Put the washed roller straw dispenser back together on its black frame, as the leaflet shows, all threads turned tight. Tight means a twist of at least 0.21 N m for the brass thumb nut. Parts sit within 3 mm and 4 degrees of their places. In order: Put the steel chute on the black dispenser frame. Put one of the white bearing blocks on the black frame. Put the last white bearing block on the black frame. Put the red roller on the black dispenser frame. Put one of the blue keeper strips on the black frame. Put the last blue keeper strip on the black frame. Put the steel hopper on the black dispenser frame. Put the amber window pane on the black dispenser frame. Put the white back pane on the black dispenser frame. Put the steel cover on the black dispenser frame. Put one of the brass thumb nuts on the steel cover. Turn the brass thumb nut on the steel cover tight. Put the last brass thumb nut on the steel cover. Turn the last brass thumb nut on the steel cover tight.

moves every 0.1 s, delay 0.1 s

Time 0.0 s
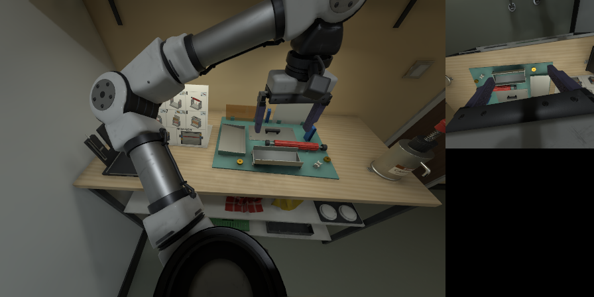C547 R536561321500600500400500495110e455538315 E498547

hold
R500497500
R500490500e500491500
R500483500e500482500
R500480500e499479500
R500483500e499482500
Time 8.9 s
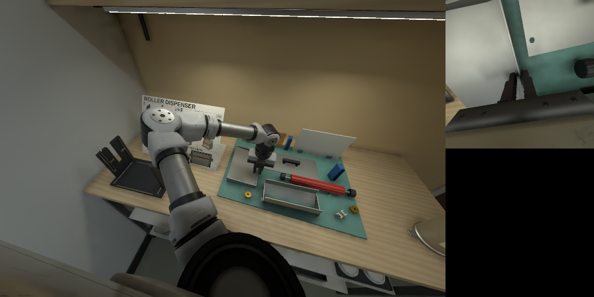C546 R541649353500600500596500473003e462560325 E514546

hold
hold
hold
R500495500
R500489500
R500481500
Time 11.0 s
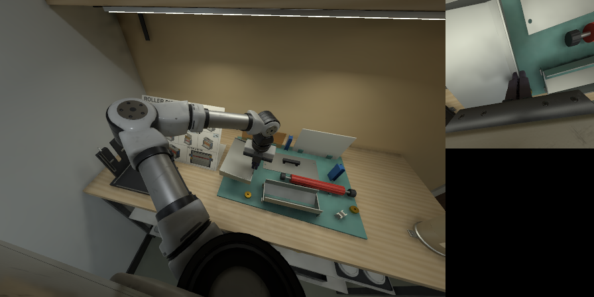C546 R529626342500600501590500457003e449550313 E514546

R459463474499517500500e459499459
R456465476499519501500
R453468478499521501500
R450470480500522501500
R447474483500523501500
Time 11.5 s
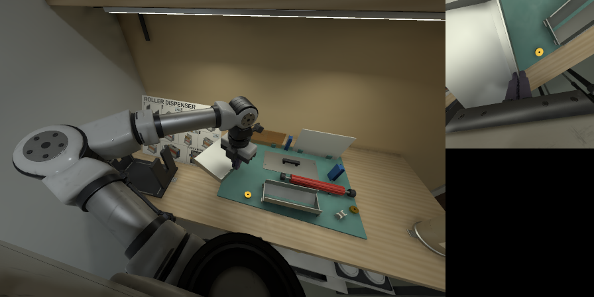C546 R504608330500600501568501427003e429551287 E514546

R445477486499524501500e474508446
R443480490499525501500e478512448
R442482493500525500500e483514451
R440485496500524500500e489505451
R439488499500523501500e495496454
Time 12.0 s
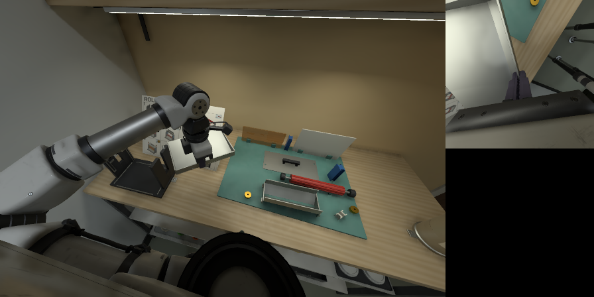C546 R477600326501600500532500405003e418556259 E514546

R440491501500521501500e498496462
R440494503500520501500e500495468
R439496504501518500500e500501476
R440496505501517500500e502495480
R440497506501514501500e502496487
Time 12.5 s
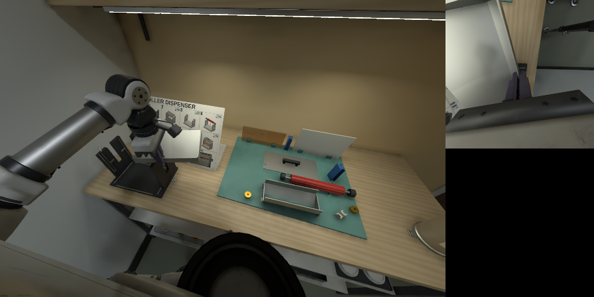C546 R444597327501600500495500400003e418555243 E514546

R440497507501512501500e500502494
R440498507501510500500e498507499
R440498506501508500500e501495501
R443500505501505500500e502491503
R449503504501503501500
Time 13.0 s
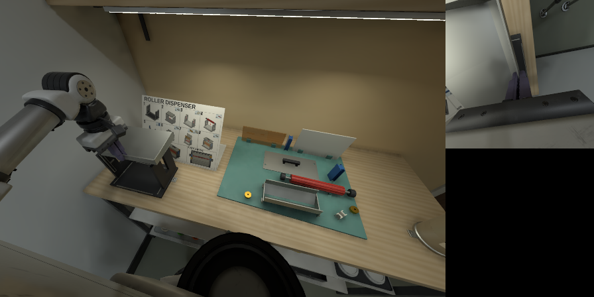C546 R409596330501600500478501402003e418554242 E514546

R463513503
R477522502
R490520501
R497512501
R500506501
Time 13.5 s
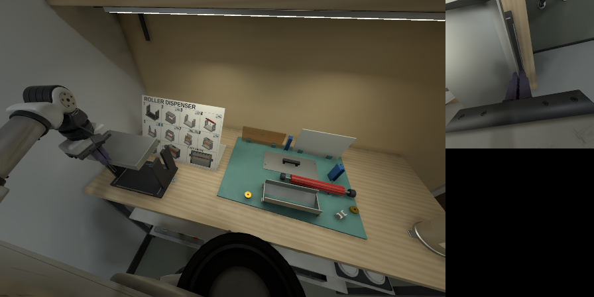C546 R400605331499600501477501403003e417558243 E514546

R500503500
R500500500500500499500
hold
hold
hold
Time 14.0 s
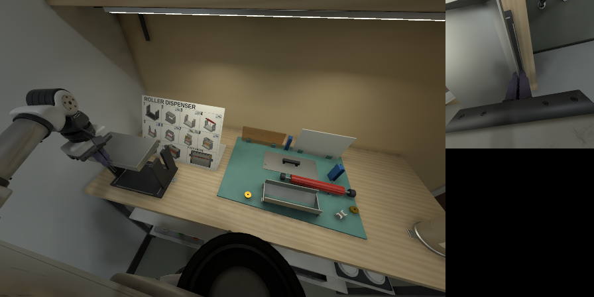C546 R400605331500600500477500403003e417559244 E514546

hold
hold
R500499500501500499500
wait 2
R501500501
R502502502
R502504502501500500500
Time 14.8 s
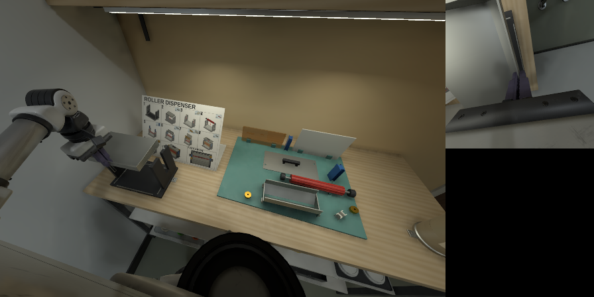C546 R400606331500600501477501403003e417559244 E514546

R501504501
R500504500
R500504501
R500505501
R500505500
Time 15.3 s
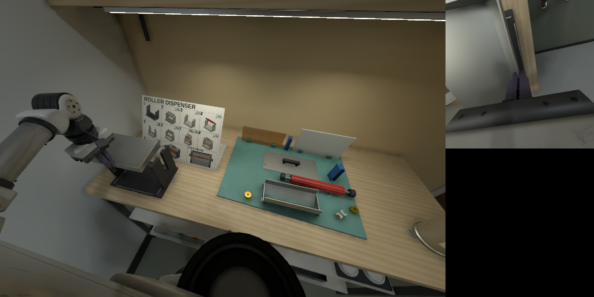C546 R400609331500600501477501403003e417561244 E514546

R500504500
R500504500
hold
hold
R500499500
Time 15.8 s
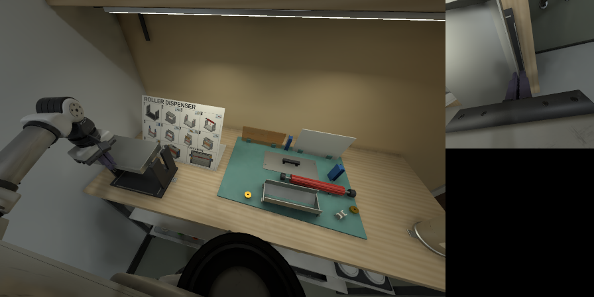C546 R400611331500600501477501403003e416562243 E514546

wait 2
R501505500
R501513500
R500524500
R500532500
R500537500
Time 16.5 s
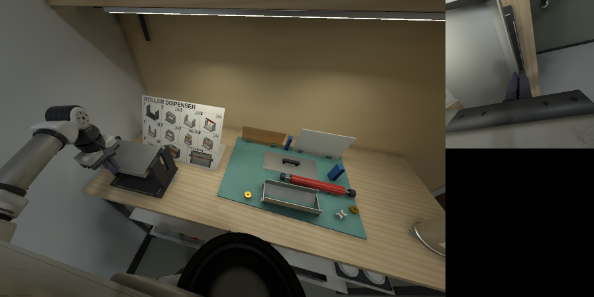C546 R400620331500600501477501403003e416566243 E514546

R500538500
R500538500
R500537500
R501532500
R501526500
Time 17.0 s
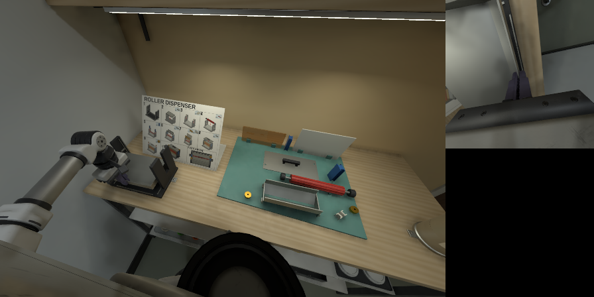C546 R401641331501600501477501403003e415576243 E514546

R500519500
R500512500
R500505500
hold
R500499500
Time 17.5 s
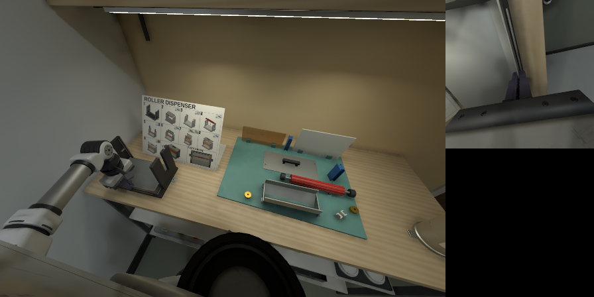C546 R401647331501600501477502403003e415579243 E514546

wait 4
R500501500
R500503500501500500500
R500504500
R500505500
R500505500
R500505500499500499500
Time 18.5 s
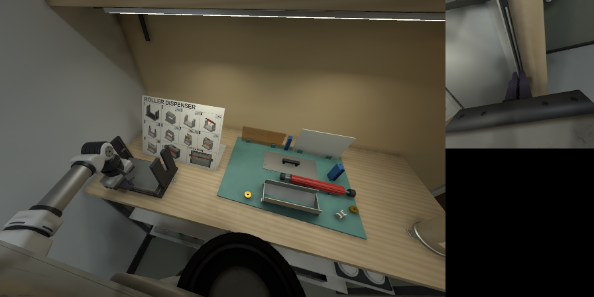C546 R400647332499600503477503403003e415580242 E514546

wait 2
R501503499
R501501499
R501500498
hold
R501501500
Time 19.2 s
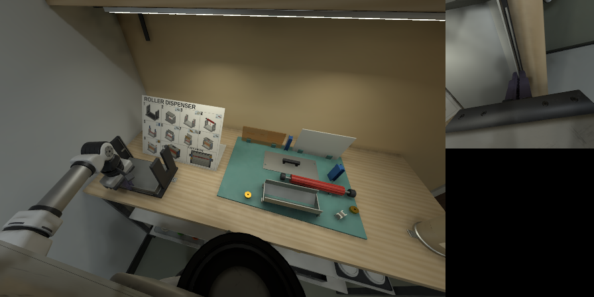C546 R401648331500600502477502403003e415580242 E514546

R501501500
R500501500
hold
R500501500
hold
R500499500
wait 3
R500500500500500500513
hold
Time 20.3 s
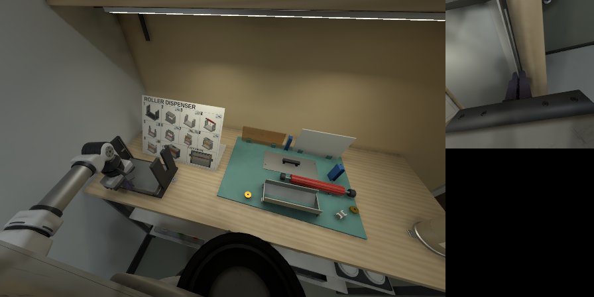C546 R401648331500600501477501403003e415580243 E514546

hold
hold
hold
hold
hold
R500496500
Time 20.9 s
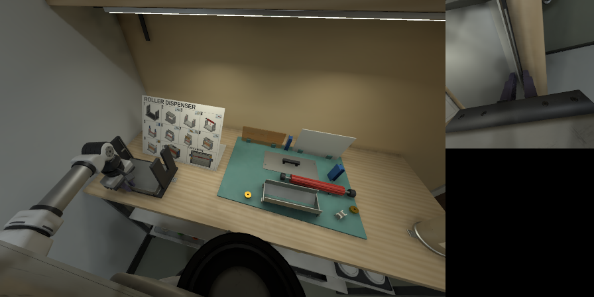C546 R401648331500600501477501403016e415580242 E514546

R500489500
R500478500
R501469500
R508461500
R517456500500499500500
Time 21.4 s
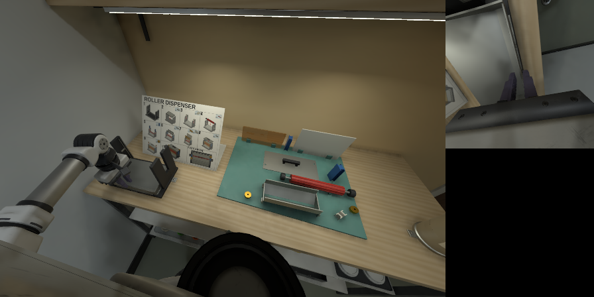C546 R402635331500600502477501403016e415573242 E514546

R527454500
R535454499500498500500
R537456499500498500500
R535458499500498500500
R531467499500498499500
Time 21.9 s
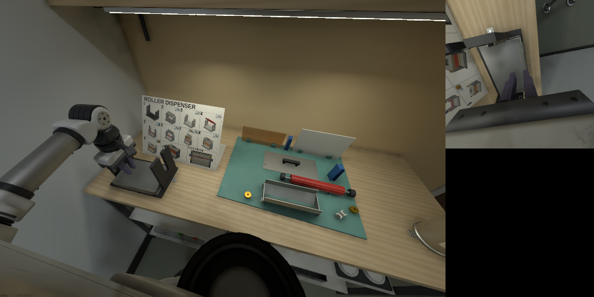C546 R419610331499600502480502402016e417559241 E514546

R528478499500498499500
R533489499500497499500
R542496498500497500504
R551500497500496500500
R557503495500495499506
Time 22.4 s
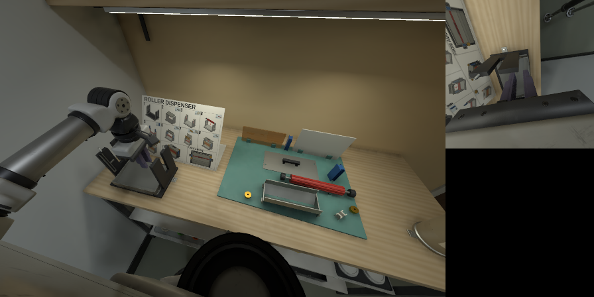C546 R444605329499600502487502401016e418553242 E514546

R560506494500495499500
R561509494500494500507
R560510494499494500500
R560511493500494499500
R561511492500494499500e503499534
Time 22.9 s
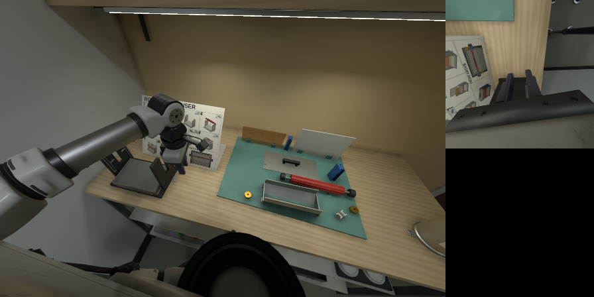C546 R473609326499600501497501400025e420548253 E514546

R561510491500494499505e504505542
R561510491500493499500e510499547
R560511491500493499500e515497551
R560511490500493499500e519500555
R561511490500494499504e524510562
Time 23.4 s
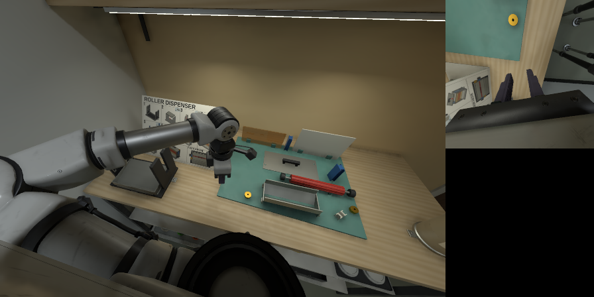C546 R509615320499600501511501401034e427548280 E514546

R561511490500494499500e532507563
R561511490500493499503e541497559
R560510489500493499500e546505559
R560510489500493499500e551509556
R560510489500494499500e558502548
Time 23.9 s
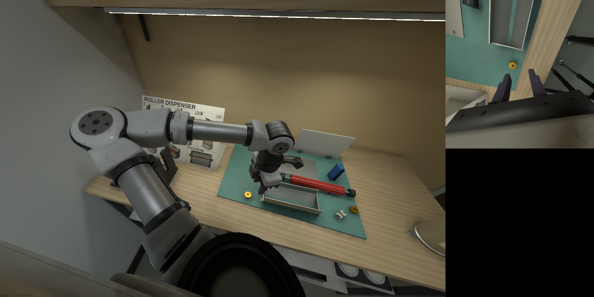C546 R542621314500600500523500403037e450551313 E514546

R560510489500494499500
R561510489500494499500
R560510489500494499500
R560511490500494499500
R560510490500495499500
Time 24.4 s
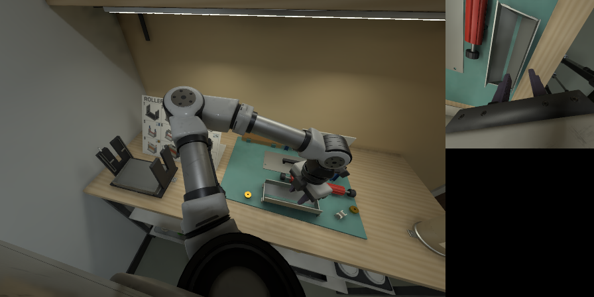C546 R571626309500600499533500406037e486549331 E514546

R561510490500495499500
R560510491500495499500
R559510491501496500500
R557511492501497500500
R546515494500497499500
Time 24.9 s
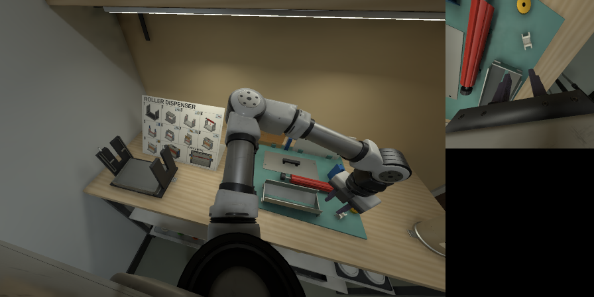C546 R605633304499600500540500409037e521554333 E514546

R533520497
R519519500
R508515501
R502508501
R499503500
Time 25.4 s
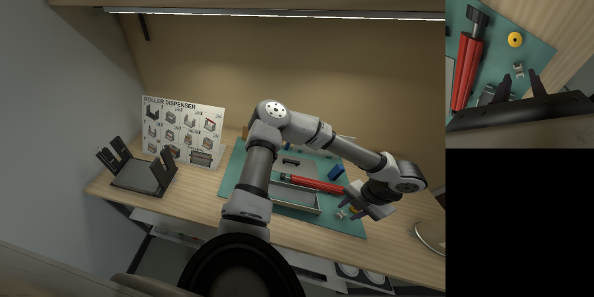C546 R613640303500600499542499409037e531559332 E514546

hold
hold
hold
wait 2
R500506501500499500500
R500513502
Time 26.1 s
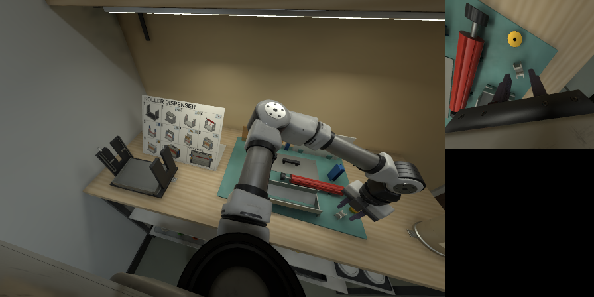C546 R612642304500600500542499409037e531560332 E514546

R500515502
R500513500
R500508500
hold
R500500500
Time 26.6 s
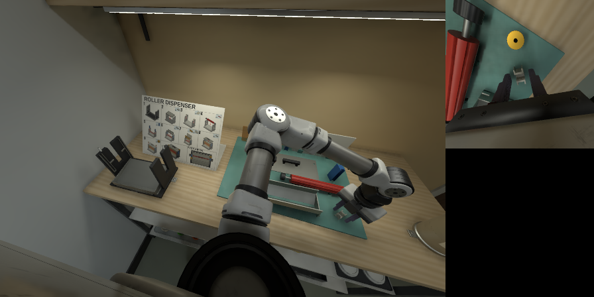C546 R612647304500600499542499409037e531563333 E514546

R500500500500500500463
hold
hold
hold
hold
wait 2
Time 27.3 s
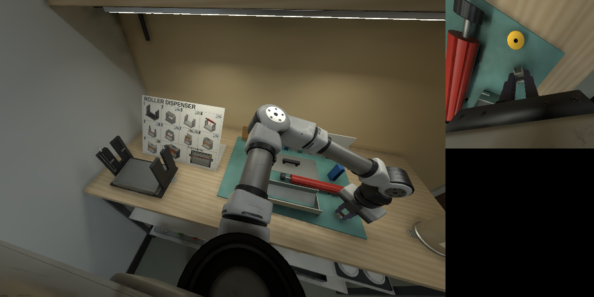C546 R612647304500600499542499409018e531563333 E514546

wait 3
R500495500
R500489500
R500482500
R499479499
R500482499
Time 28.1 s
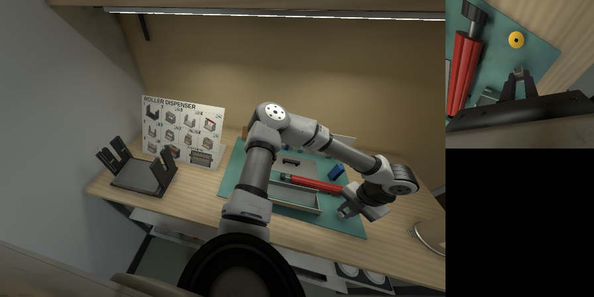C546 R612641304501600500542499409018e530559332 E514546

R500488500500500501500
R500495501
hold
R500500500
hold
R499499500
R494496501500499500500
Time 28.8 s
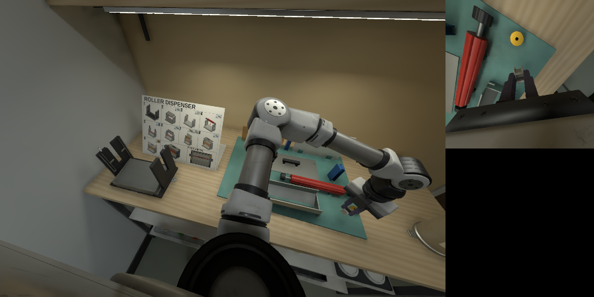C546 R612637304500600500542500409018e530557332 E514546

R487491503
R474483507500498500500e471491505
R461477510500496500500
R450476513500494500500
R444478514500493500500
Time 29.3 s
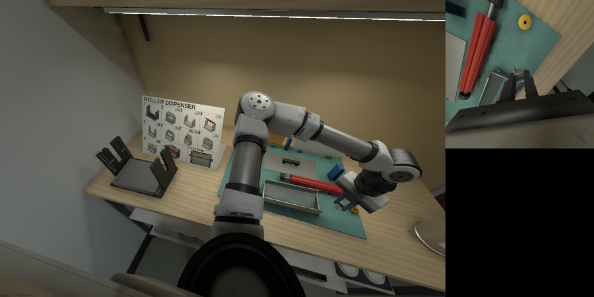C546 R596628308500600500548500412018e511551334 E514546

R440482514499493501500e434500499
R439486515499492501500e432509496
R438487516500491501500e431504488
R438487515500490501500
R438487515500490501500
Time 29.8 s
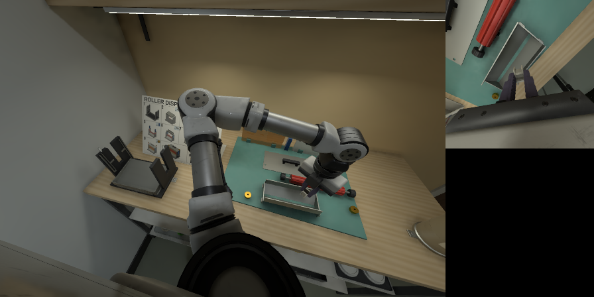C546 R566620314501600500559500420018e474551328 E514546

R438487516500489500500
R438487516499489500500
R438487515499489501500
R438487515500489501500
R438487515500488501500
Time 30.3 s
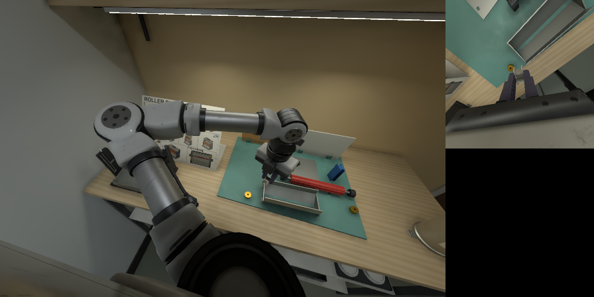C546 R533613322501600500575499433018e441551305 E514546

R438487515500488500500
R438487516500489500500
R438487516500489501500e473502451
R438487515500489501500e479499453
R438487515500490500500
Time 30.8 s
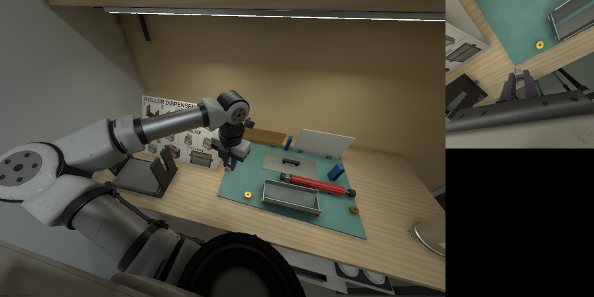C546 R500605330501600500587499451018e424553278 E514546

R438487515500490500500
R438488516500490501500
R439487516500491501500
R439487515500492500500
R439488515500492500500
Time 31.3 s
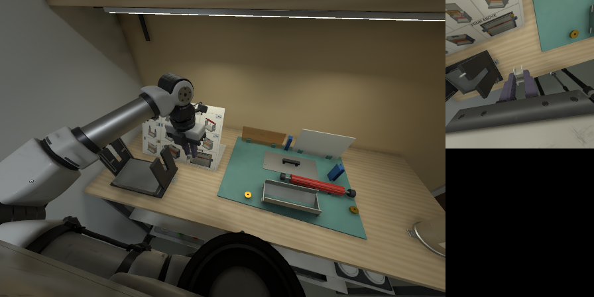C546 R466598338501600501594499467018e419555262 E514546

R442492514500493501500
R449498513500495501500
R463511510500496501500
R476522507
R489521504
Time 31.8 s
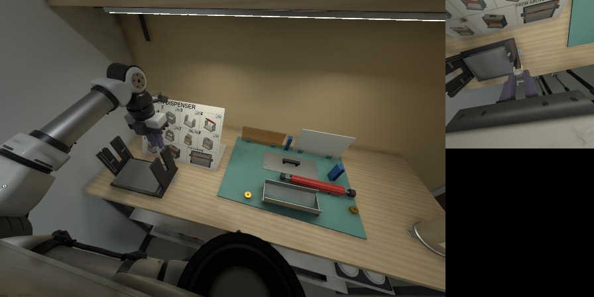C546 R440599344501600500597499477018e418558259 E514546

R497514502
R500508500
R501505500
hold
R500501500
